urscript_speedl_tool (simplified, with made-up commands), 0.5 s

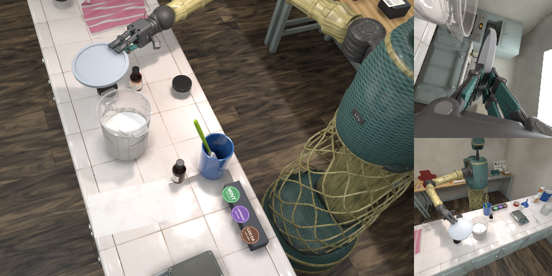R -177 1075 1056, -64 1 -77, -3 -100 2, 10. Camera 1359, 10 83 55, 99 -12 0

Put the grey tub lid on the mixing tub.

speedl(in_tool([0.215, -0.027, 0.039, -0.23, 0.44, -0.04]), a=5)
rq_move(255)
